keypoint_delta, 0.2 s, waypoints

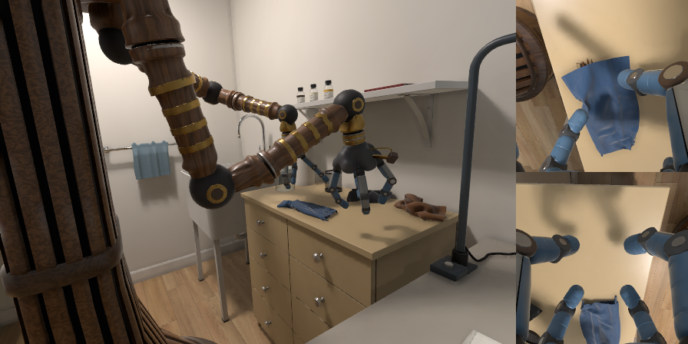R 294 245 740, 18 98 10, -95 14 27, 80, tips 0 -50 179, 49 0 179, 0 49 178, -49 0 178. L 121 254 1074, 0 100 0, 38 0 93, 60, tips 0 40 178, 146 0 158, 0 -40 179, -146 0 157. Base. Camera 494, -1 18 98, 100 7 0

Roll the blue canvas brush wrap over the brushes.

R500500500504499499496500501t500500500i500500500m500500500r500500500 L497500507493500501506500497t500499500i500500501m500500500r499500499 B500500500
